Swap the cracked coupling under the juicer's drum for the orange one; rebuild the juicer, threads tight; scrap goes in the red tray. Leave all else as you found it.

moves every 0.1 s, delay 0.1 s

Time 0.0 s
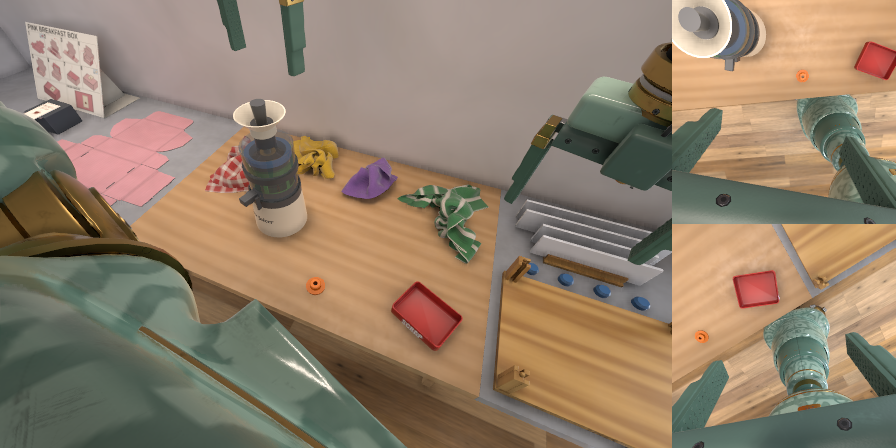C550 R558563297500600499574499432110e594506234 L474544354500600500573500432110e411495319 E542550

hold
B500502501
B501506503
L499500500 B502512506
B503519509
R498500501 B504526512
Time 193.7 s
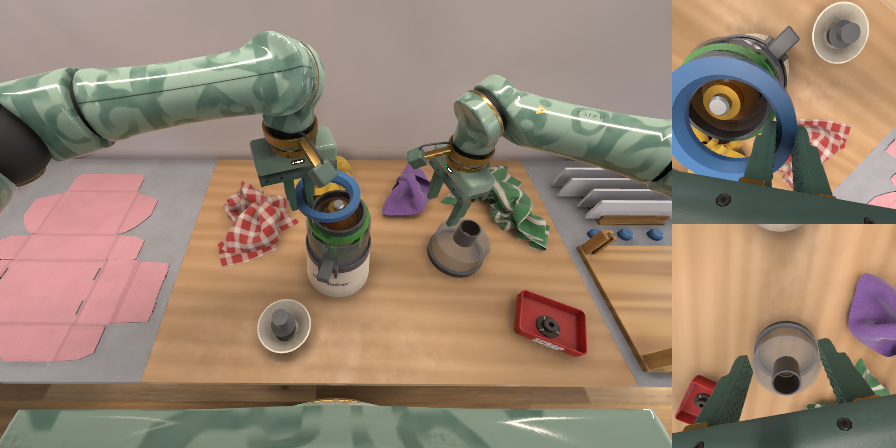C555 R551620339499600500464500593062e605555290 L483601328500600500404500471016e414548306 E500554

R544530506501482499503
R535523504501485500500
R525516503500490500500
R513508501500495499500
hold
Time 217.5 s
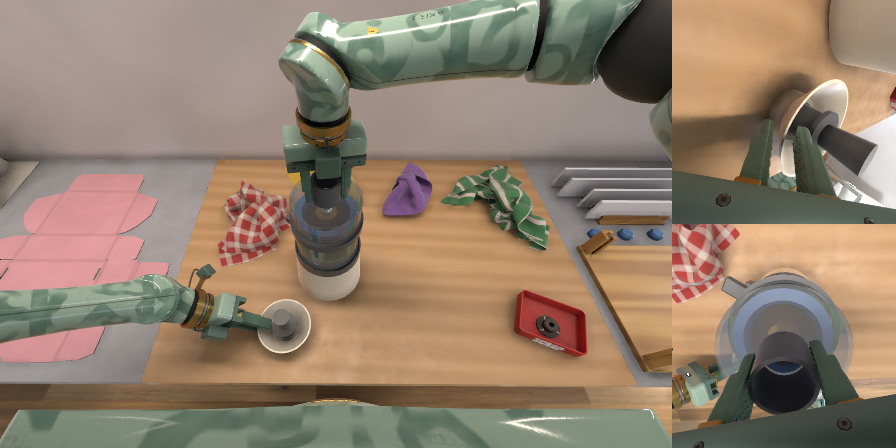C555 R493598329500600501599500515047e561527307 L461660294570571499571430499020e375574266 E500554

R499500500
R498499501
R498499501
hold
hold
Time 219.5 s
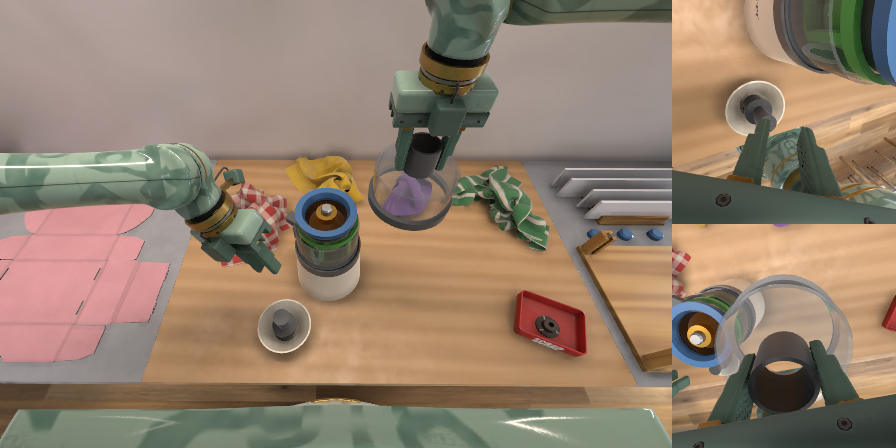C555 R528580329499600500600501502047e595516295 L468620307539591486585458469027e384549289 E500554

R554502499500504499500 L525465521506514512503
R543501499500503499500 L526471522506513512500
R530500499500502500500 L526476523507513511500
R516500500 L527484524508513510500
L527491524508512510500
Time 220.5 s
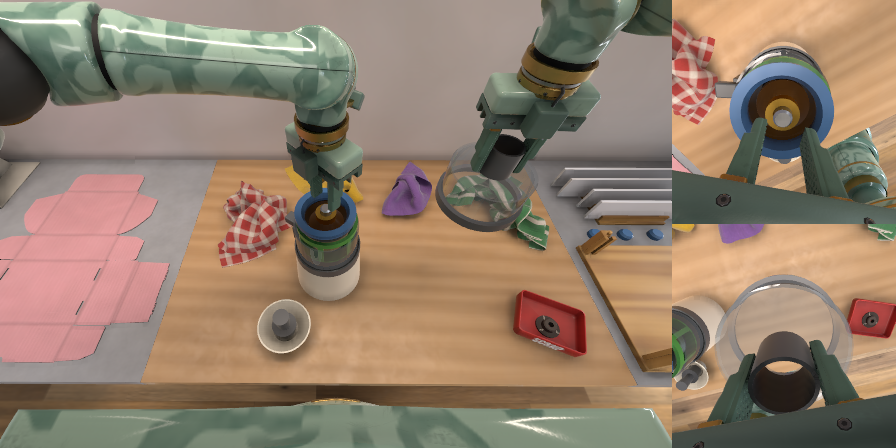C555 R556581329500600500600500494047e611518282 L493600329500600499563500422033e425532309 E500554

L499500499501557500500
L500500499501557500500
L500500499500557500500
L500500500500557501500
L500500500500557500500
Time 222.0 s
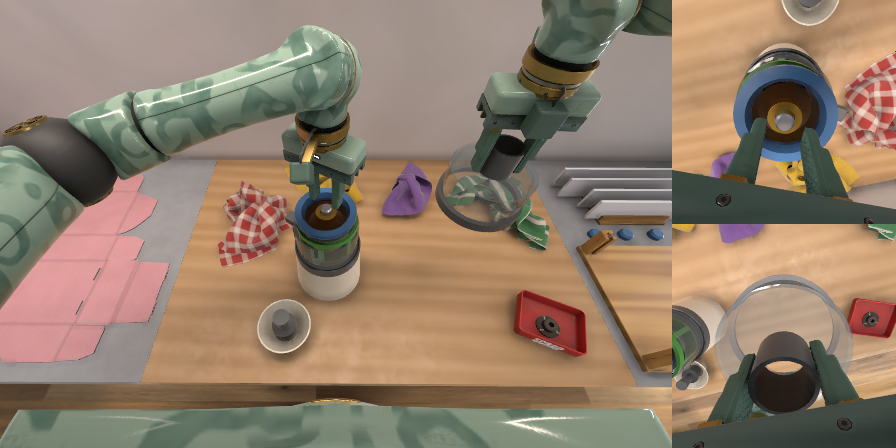C555 R556581328500600500600500494047e612518282 L493600329500600500413500550033e425557307 E500554

hold
L500507500
L499515500
L499518499
L499516499
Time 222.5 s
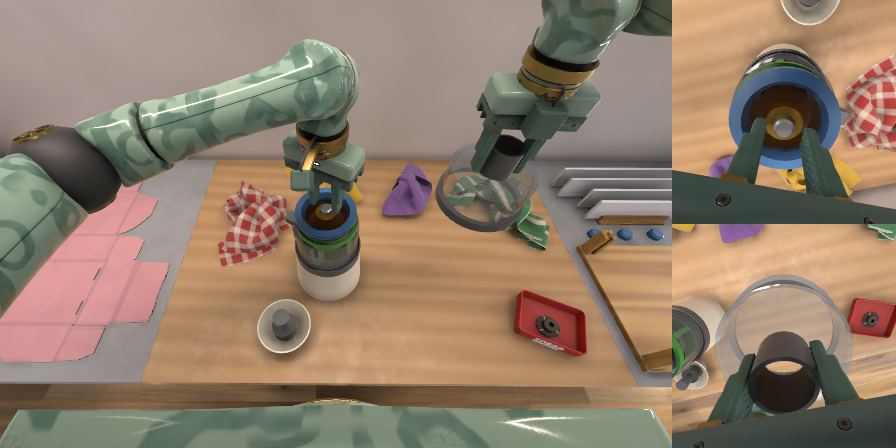C555 R556581329500600500600500494047e612518282 L493604329500600500413500550033e425559307 E500554

L500509500
hold
hold
L500499499500500500467
hold
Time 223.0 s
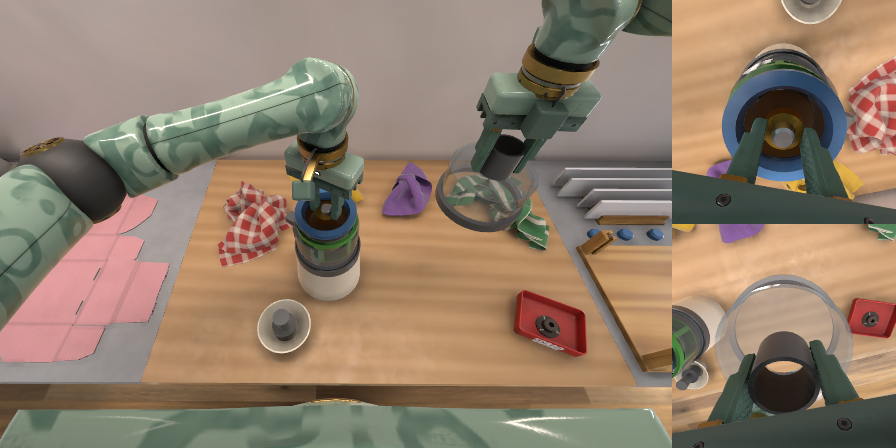C555 R556581329500600500600500494047e612518282 L493608329500600500413500550030e425562306 E500554

hold
hold
L499500499500497500500
L499500499500479500500
L499499499500459500500
L500499500501449500500
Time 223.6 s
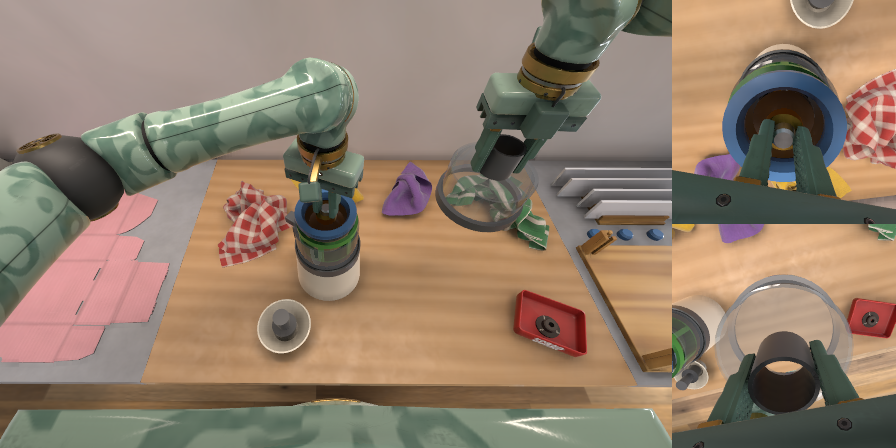C555 R556581329500600500600500494047e612518282 L493608329500600500406500533020e425561306 E500554

L499499501501447500500e498488503
L499499500500447500500
L499499500500447500500
L498499500500447500500
L498499500500447500500
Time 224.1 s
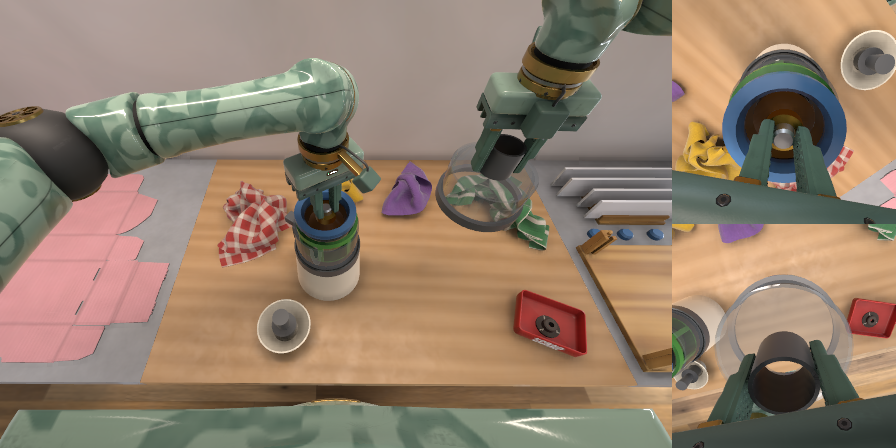C555 R556581328500600500600500494047e611518282 L493608329500600500412500452020e424554307 E500554

L498499500500447500500
L498499499500447500500
L499498499500447500500
L499498498500447500500e500488501
L500498498500447499500
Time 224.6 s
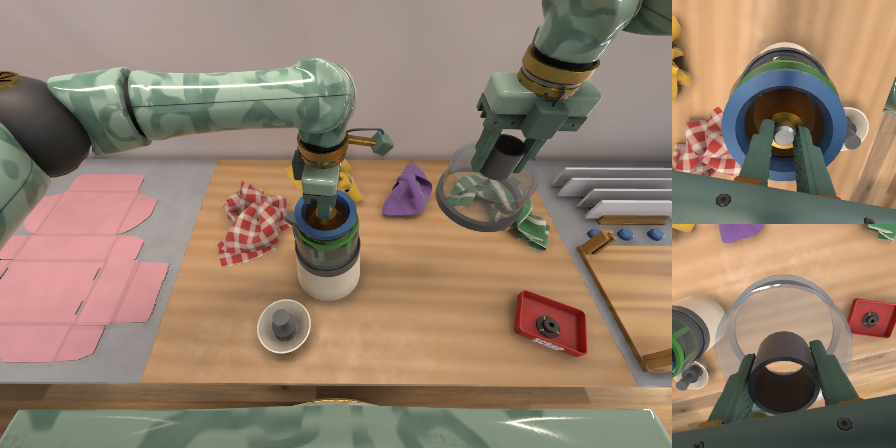C555 R556581328500600500600500494047e612518281 L493608329500600500496500400020e424547308 E500554

L500498498500447499500
L500498499500446499500
L500498499500451500500
L500498499500468500500
L500498500500487500500
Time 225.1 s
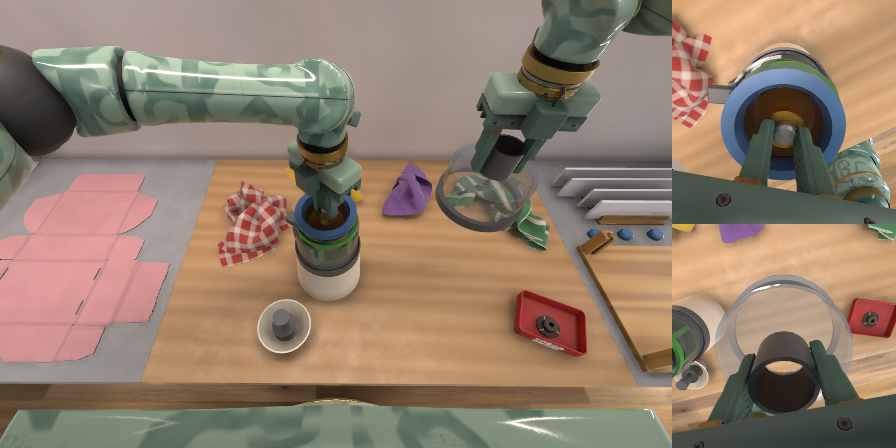C555 R556581328500600500600500494047e612518282 L493608329500600500575500434020e425540309 E500554

hold
hold
L500498500501499500525
hold
L500499499
hold
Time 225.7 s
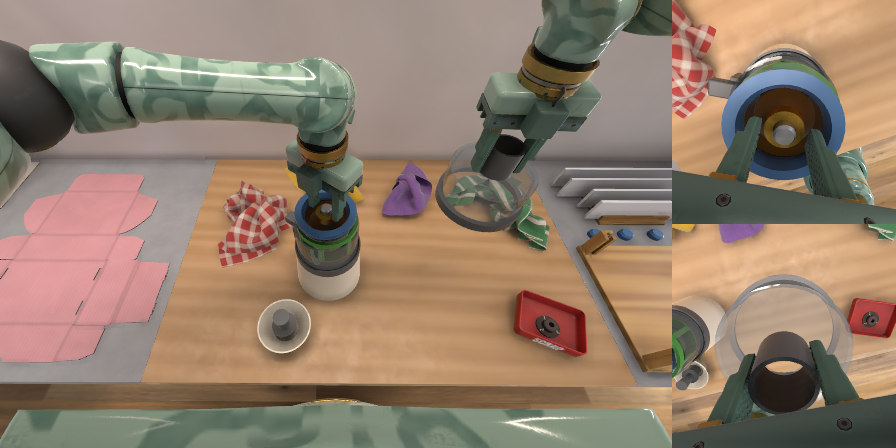C555 R556581328500600500600500494047e612518282 L493607329500600500579500438042e425539309 E500554

L500500499500512500500
L500500499500533500500
L500500499500549500500
L499500499500555501500
L499499500500555501500
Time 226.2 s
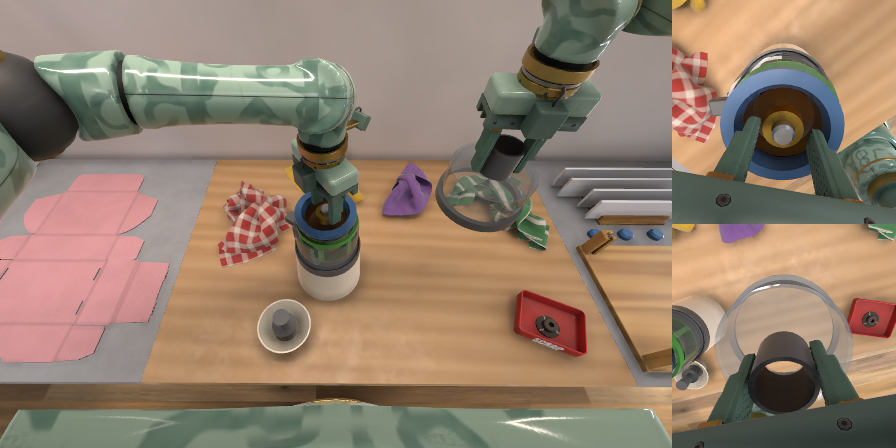C555 R556581329500600500600500494047e612518282 L493607329500600500548500412044e424542309 E500554

L500500500500555500500
L500500499500554500500
L500500499500554501500
L500499499500556501500
L500500499500556500500e501518497
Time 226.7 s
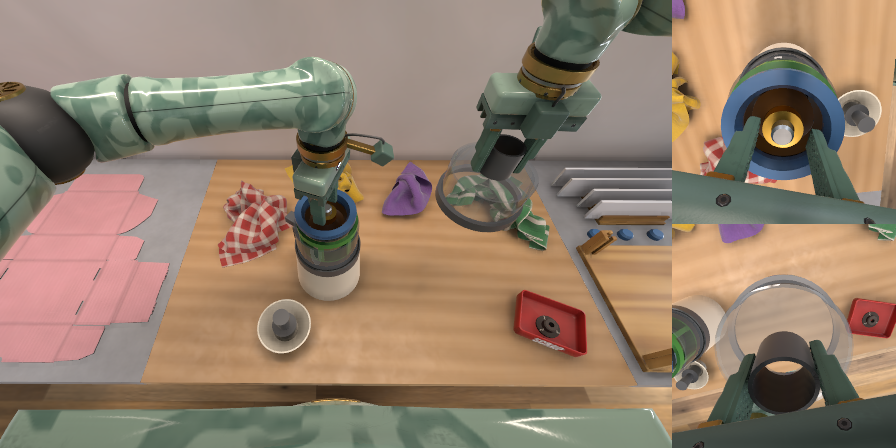C555 R556581328500600500600500494047e612518282 L493607329500600500453500412044e424549308 E500554

L500500500500555500500
L500500500500555500500
L500504499500543500500
L500512499501522500500
L500516499501506500500
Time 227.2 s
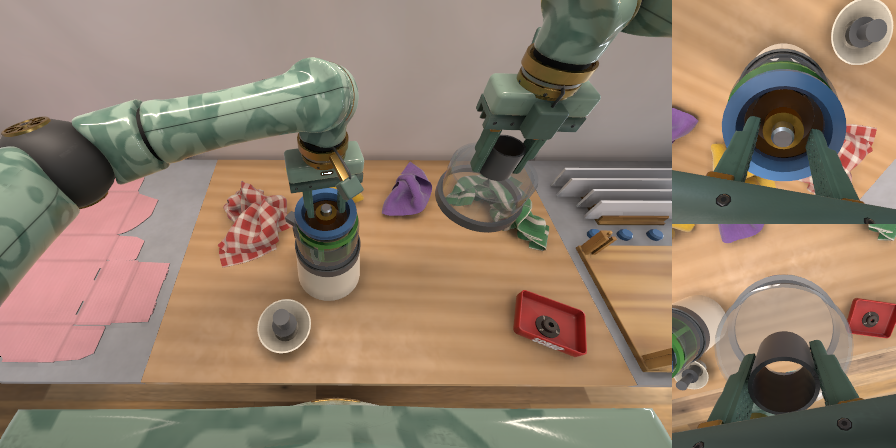C555 R556581329500600500600500494047e612518282 L493608329500600499401500487044e425558307 E500554

L500514499
L500511499
L499511499
L499513499499500500497
L499513499499500500509
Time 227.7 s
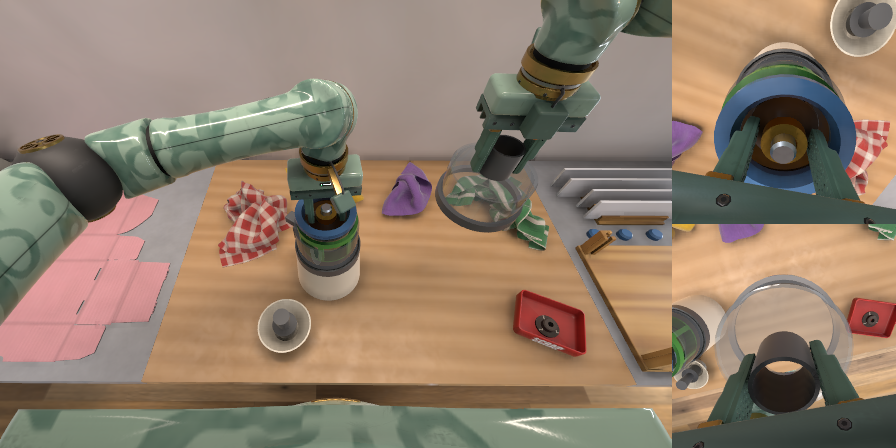C555 R556581329500600501600500494047e612518282 L493613330500600501400500492045e425562306 E500554

hold
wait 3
L499513499499494500500
L499513499499488500500
L499513499498482500500
L500513499498478500507
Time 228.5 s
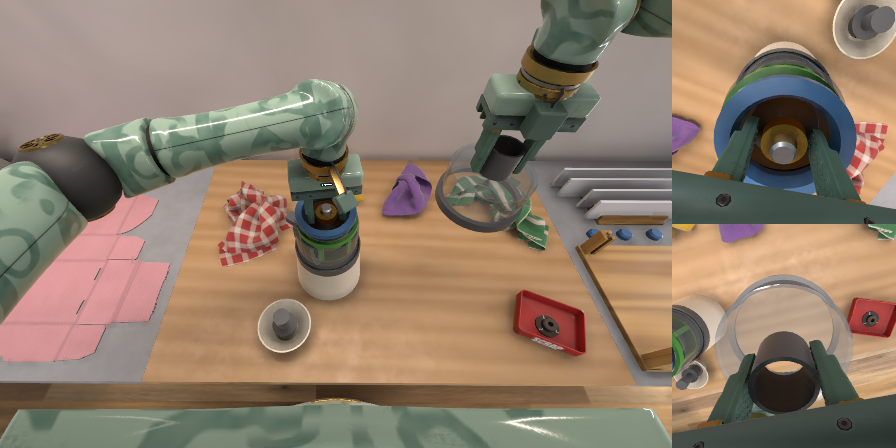C555 R556581329500600501600500494047e612518282 L493613330500600502401500486046e425561306 E500554

L500513500499475500500
L500513499499471500500
L500513499499463499500e499504499
L500513499499456499500e499503500
L500512498499450499500
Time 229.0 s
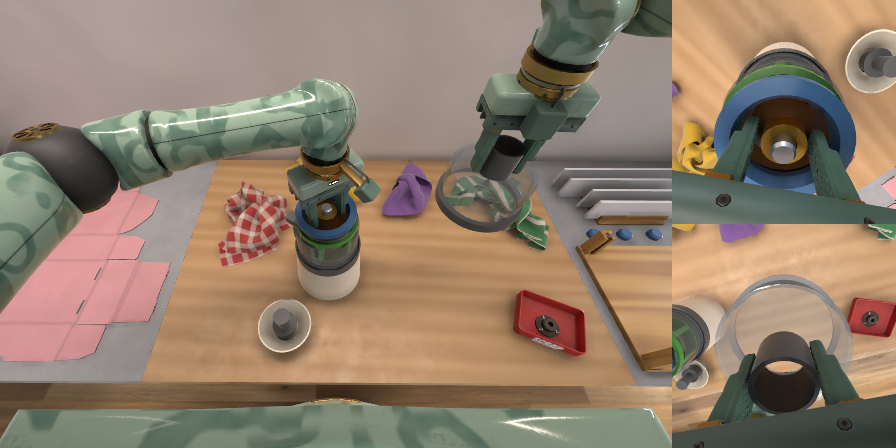C555 R556581329500600501600500494047e612518282 L494613330500600501413500450046e425559307 E500554

L502511497499444499500
L502511498499441498500
L503510498499441498500
L503509499499441499500
L504508499500440499500
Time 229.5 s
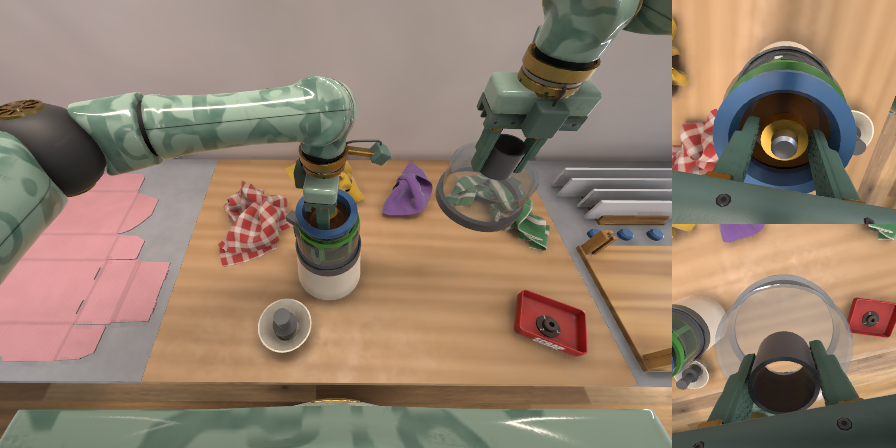C555 R556580329500600501600500494047e612518282 L493613330499600500497500400045e425552308 E500554

L503508500500441499500
L502507500500445499500
L502507501500464499500
L502507501500485499500
hold
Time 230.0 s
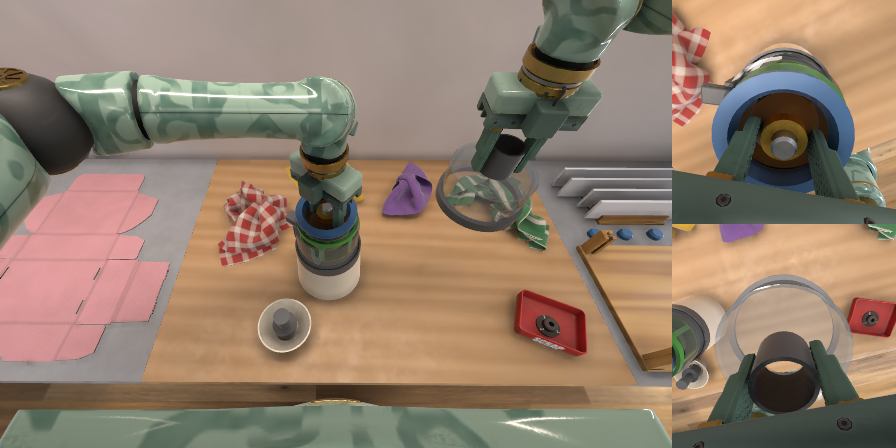C555 R556580329500600501600500494047e612518282 L493612330500600500577500436045e425546309 E500554

hold
L501496500
L501484500499499500490
L501473500500499501500
L501475499502500502507
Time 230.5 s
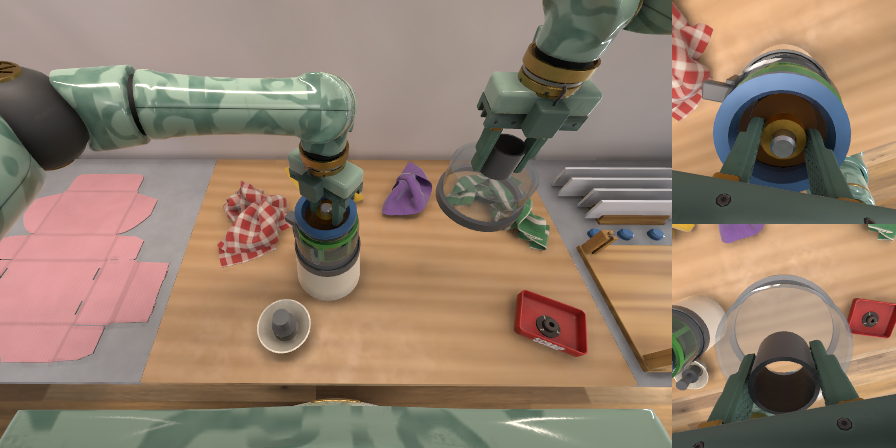C555 R556580328500600500600500494047e612518281 L493611329500600500579500439039e425544309 E500554

hold
L500497499
hold
L500499500500500500540
L500496499502500502540
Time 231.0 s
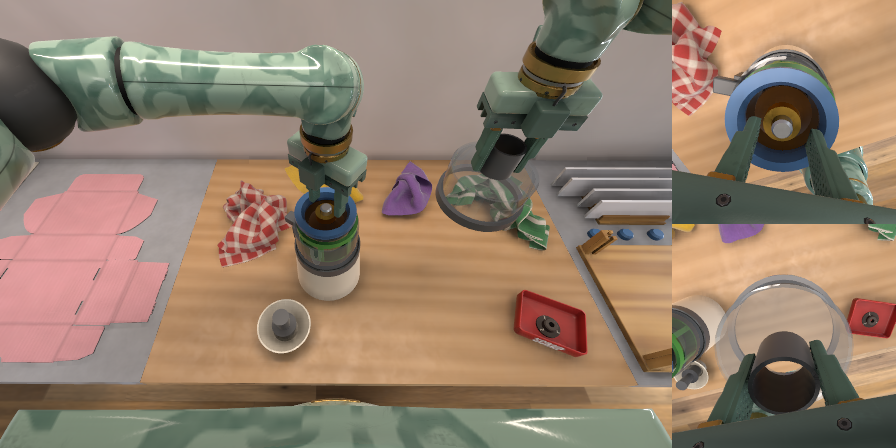C555 R556580328500600500600500494047e612518281 L494604329498600502579503439044e425539309 E500554

L501493498504500505536
L502494497505500507500
L503497497506500508500
L504499497507500509500
L504500496507500509500
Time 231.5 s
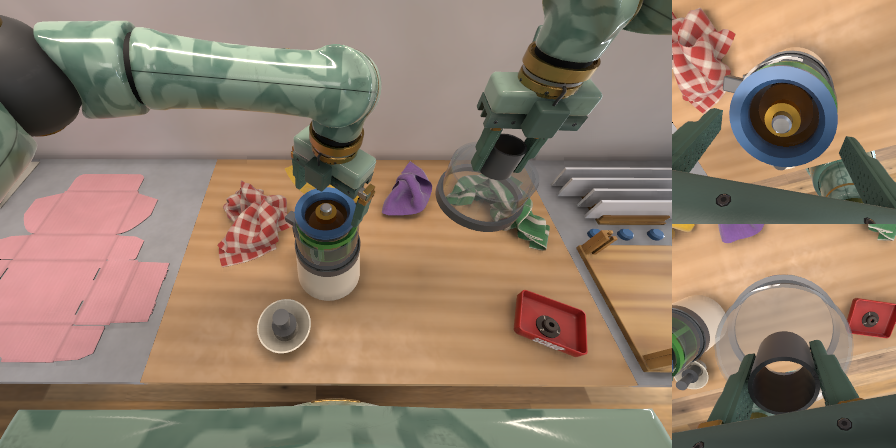C555 R556580328500600500600500494047e612518282 L494602329489599509578514439110e430534309 E500554

L504500496506500509500
L503501496506500509500
L503501496506500508500
L503502496506500508500
L502505497505500507500
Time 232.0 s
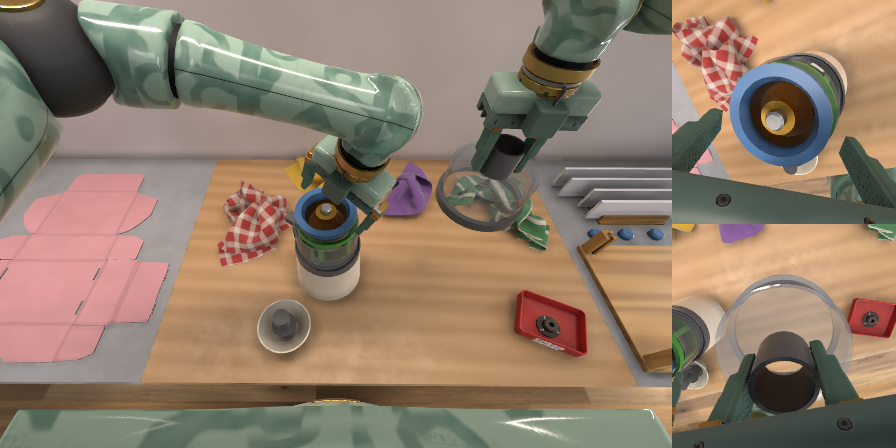C555 R556581328500600500600500494047e612518282 L496602327474594520575533442110e441530309 E500554

L501509499504500505500
L499513501503500503500
L497515501
L497511500
hold
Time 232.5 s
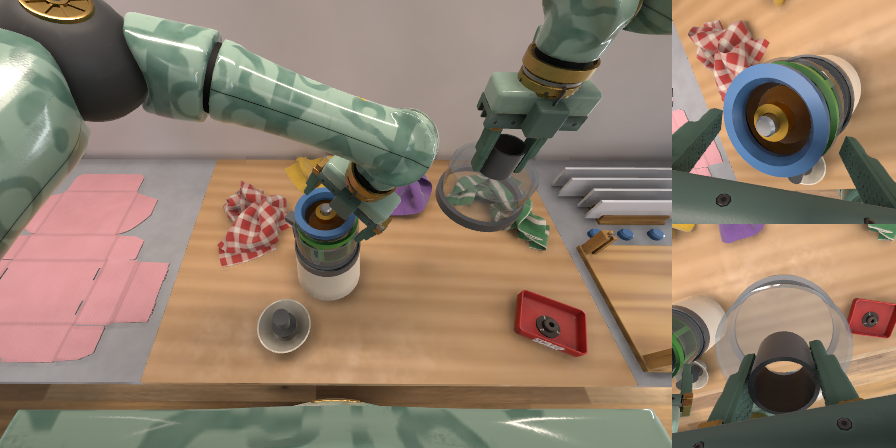C555 R556581328500600500600500494047e612518281 L496608327466590526572543445110e447531308 E500554

hold
hold
L498500501
L497500502
L497500502
L498499501
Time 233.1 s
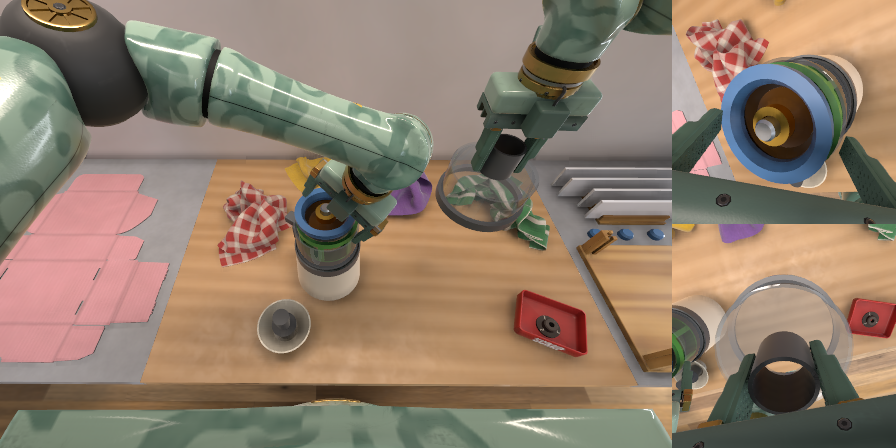C555 R556581328500600500600500494047e612518282 L495609328466590526572543445110e447532309 E500554

L498499500
L498499500
L499500500
hold
hold
hold
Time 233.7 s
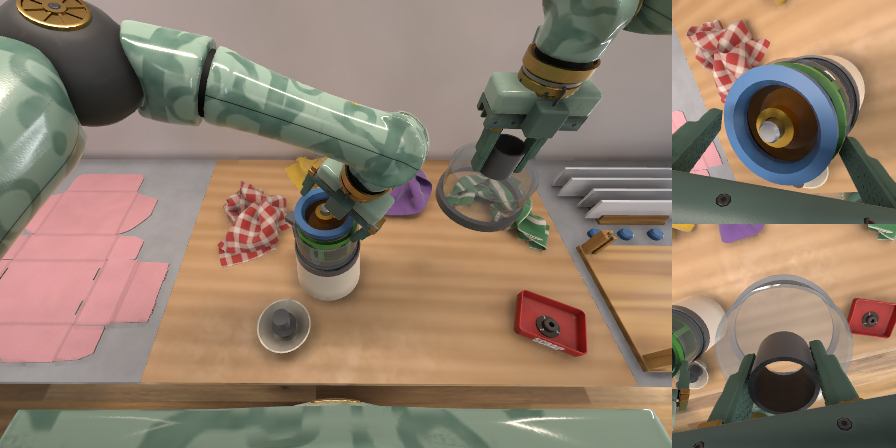C555 R556581328500600500600500494047e612518282 L495609328467591526572542445110e446532309 E500554

L498500501
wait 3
L497499502
hold
L496499502
L496499503
hold
hold
L495499503
hold
L495499504
L494499504
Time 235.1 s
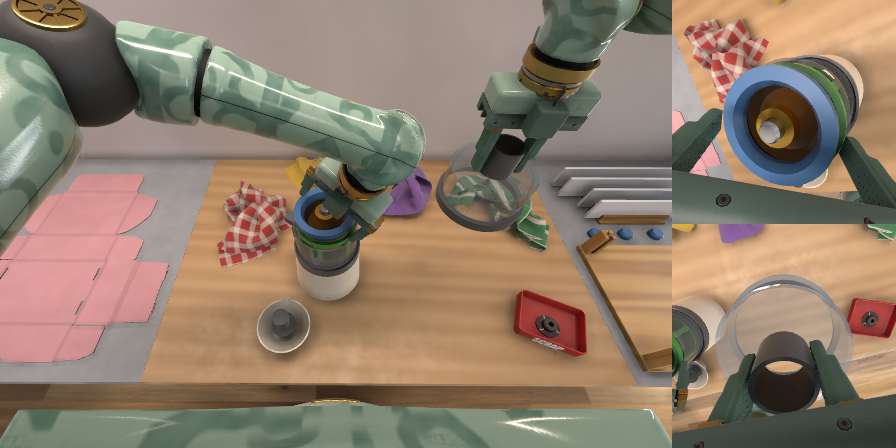C555 R556581328500600501600500494047e611518282 L494609328467591525572541444110e444532309 E500554

hold
hold
hold
L497499502
L500499500
L503499498
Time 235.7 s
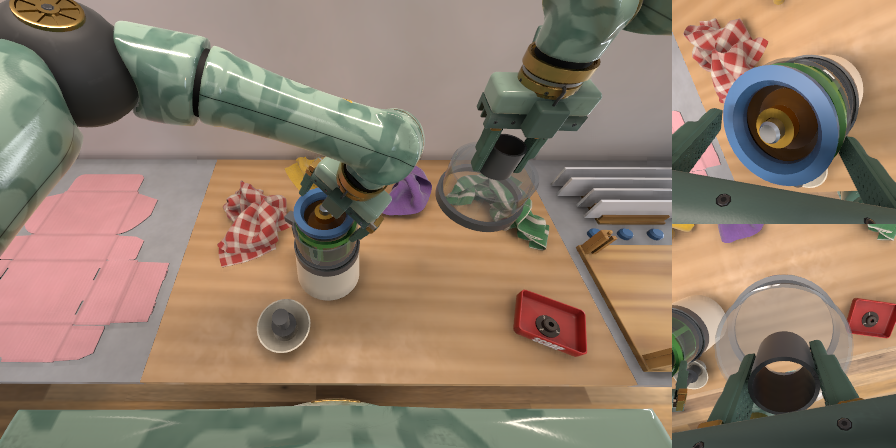C555 R556581328500600501600500494047e611518282 L494609328468591525572541444110e444532309 E500554

L505498496
L506490495
L504482496499500500500
L501482498497500497500
L499487500495500493500
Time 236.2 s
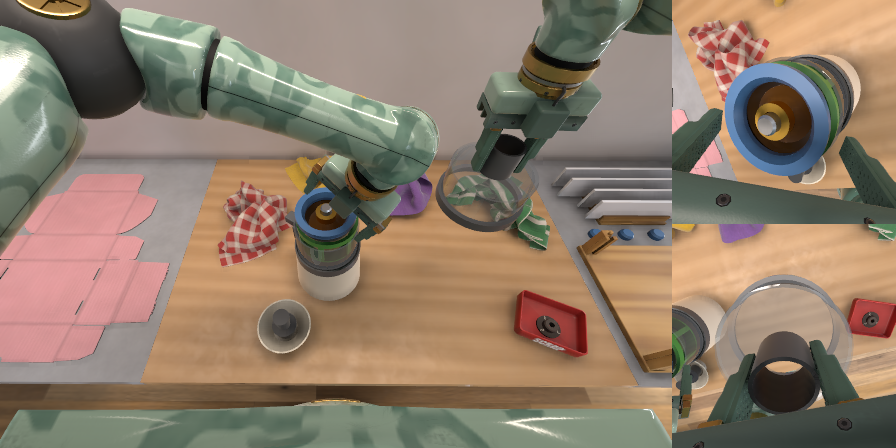C555 R556581328500600500600500494047e611518282 L496605327466591526572542445110e447529308 E500554

L497493502494500491500
L496497503494500491460
L496499503494500492460e478512502
L497499502493500492460
L497498502493500492460
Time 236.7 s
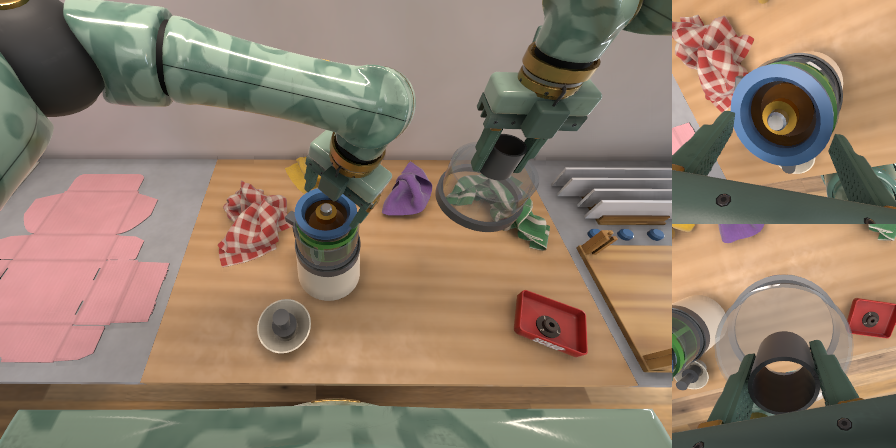C555 R556581328500600500600500494047e612518281 L495602328480597516576526441073e437531309 E500554

L496498502494500491468
L496499502494500491500
L497500502494500492500
L498504502495499493500
L498509502496499494500
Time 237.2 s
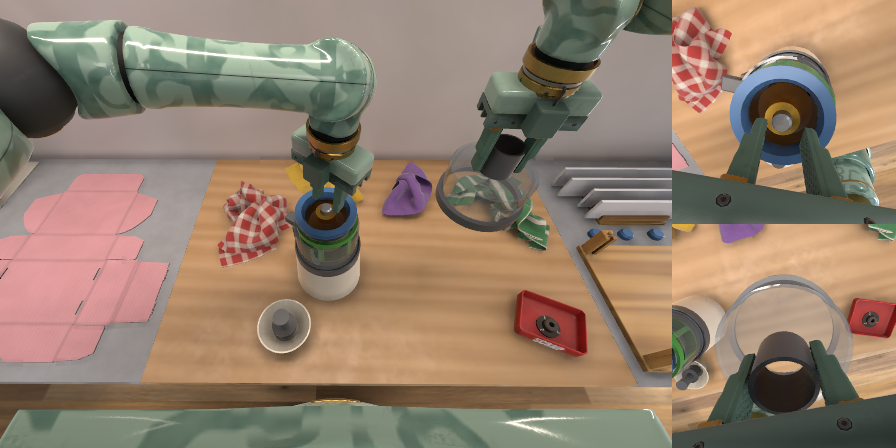C555 R556581328500600500600500494047e612518281 L494601329494600504579507439032e428536309 E500554

L498514501497500496500
L499516500499504499500
L500511499500521500500
L500503499500540500500
L499500500500551500500
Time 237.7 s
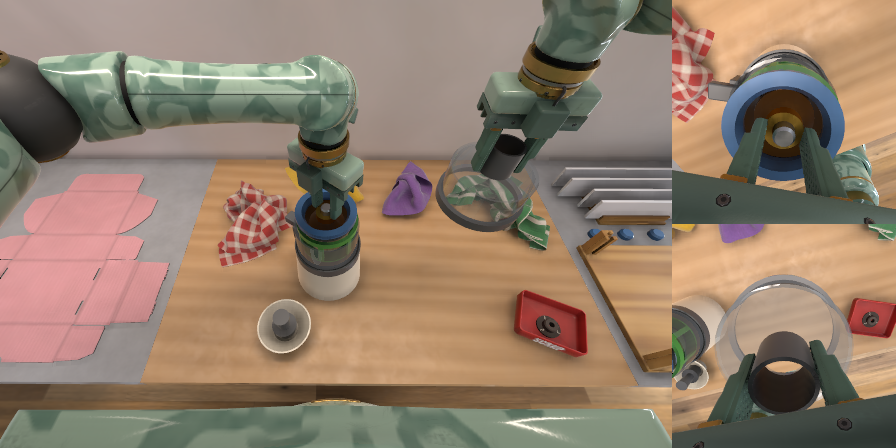C555 R556581328500600500600500494047e612518281 L493607330500600500572500430032e425543309 E500554

L500499500501554500500
L500500499501553500500
L500500499500553501500
L500499499500553501500
L500499499500553500500e502517498
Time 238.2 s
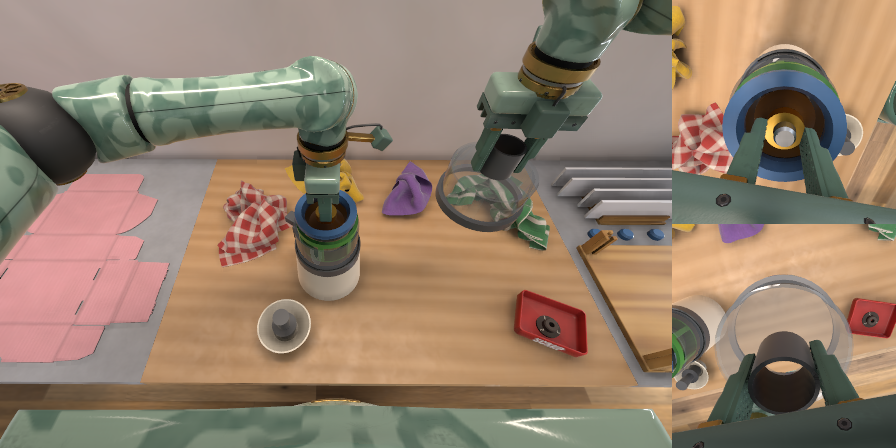C555 R556581328500600500600500494047e612518281 L493607330501600500496500400032e424550308 E500554

L500500499500553500500
L500500500500552500500
L500499500501552500500
L500500499501553500500
L499500499500554501500
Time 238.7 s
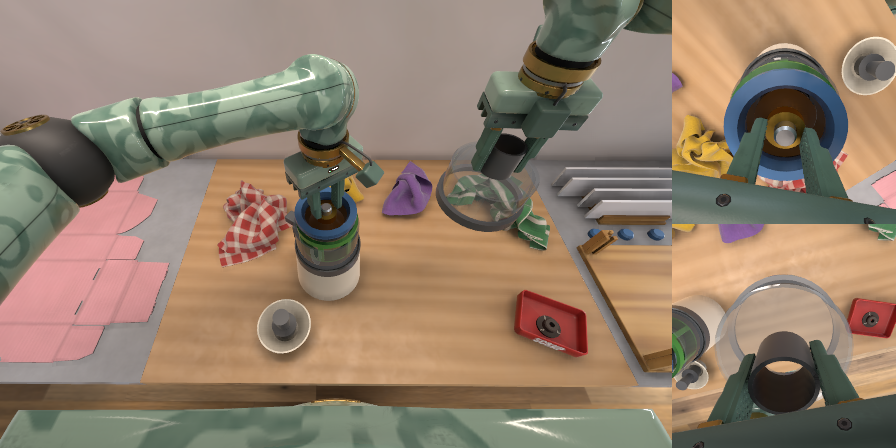C555 R556580328500600500600500494047e612518281 L493607330500600500411500454032e425557307 E500554

L500500499500553501500
L500500499500552500500e504516495
L500500499500553500500
L500500499500553500500
L500500500500553500500
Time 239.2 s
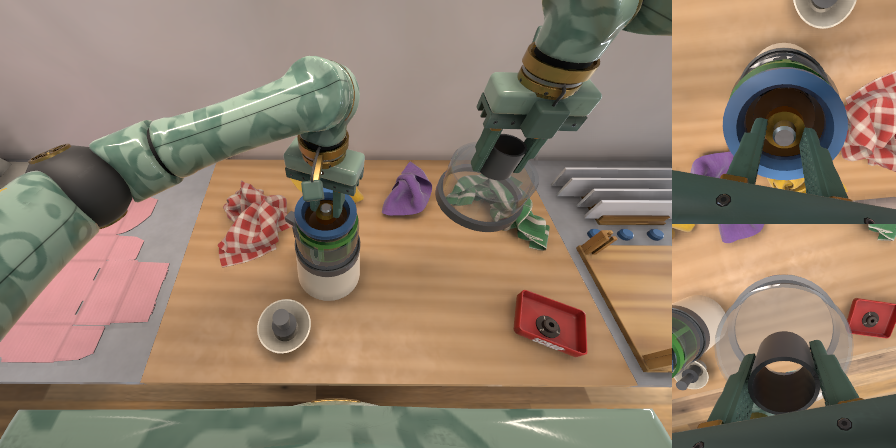C555 R556581328500600500600500494047e612518282 L493607330500600500411500546032e427565305 E500554

L500500500500553500500e505515495
L500499499500553500500
L500500499500552500500
L500500499500549500500e507514494
L499500500500532500500
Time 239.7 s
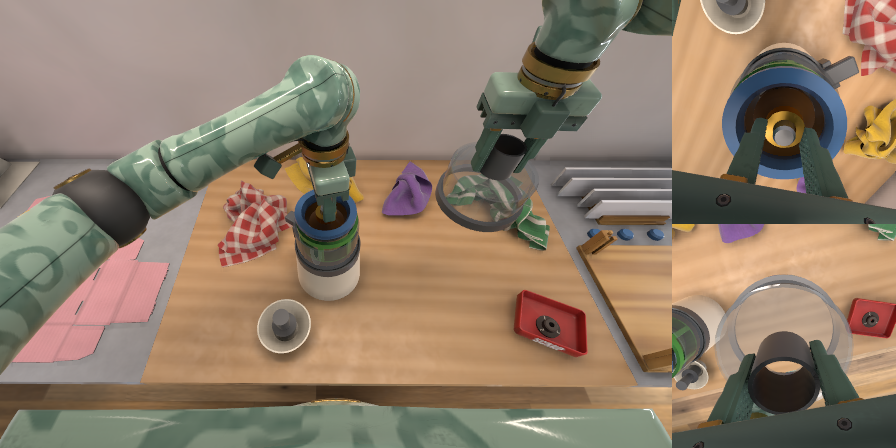C555 R556581328500600500600500494047e612518282 L493607330500600500487500599032e429571303 E500554

hold
hold
L500499499
L500499499501500500468
hold
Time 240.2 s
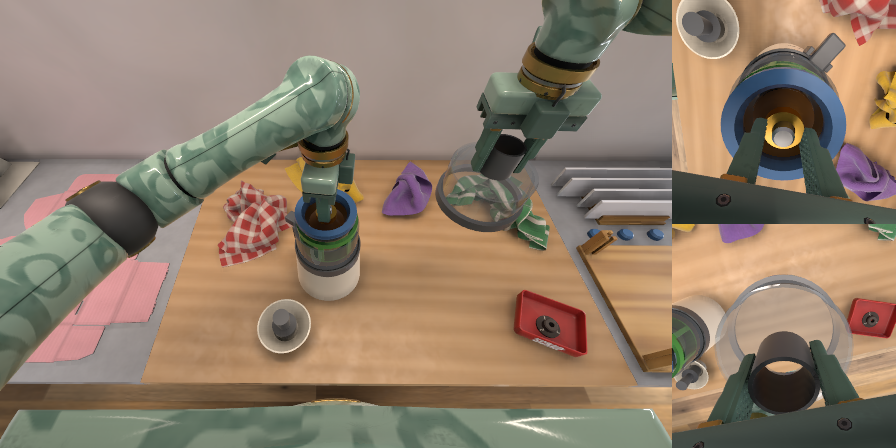C555 R556581328500600500600500494047e612518282 L493607330500600500515500599032e430574301 E500554

L500500499500500500500
hold
L500500500500496500500
L500500500500478500500
L500499500500457500500
L500499500500446500500
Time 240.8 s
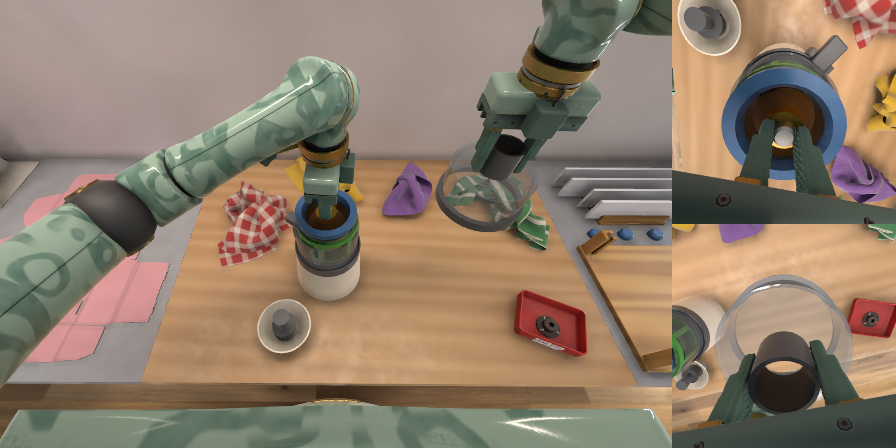C555 R556581328500600500600500494047e612518282 L493607330500600500504500600020e430573302 E500554

L500499500501444500500e494488505
L500499500501443500500
L500499500501443500500
L500499499501444500500
L499499499500443500500
